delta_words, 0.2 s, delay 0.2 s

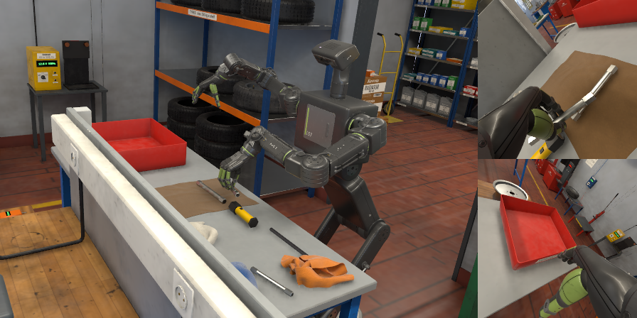R -105 536 2089, -1 100 -1, -95 0 30, 96, tips 15 -12 123, 21 106 124, 4 106 125, -13 107 122, -28 104 102. L 21 732 1648, 0 100 0, 96 0 29, 10, tips 16 -33 125, 21 -58 126, 4 -58 125, -13 -57 122, -28 -54 110. Base. Camera 1670, 3 36 93, 100 -8 0

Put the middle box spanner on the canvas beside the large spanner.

R right 0 tipaway 0 L left 21 down 13 away 66 ccw 12 close 10t501479493i499512496m500503498r500504499l500500500 B500500500
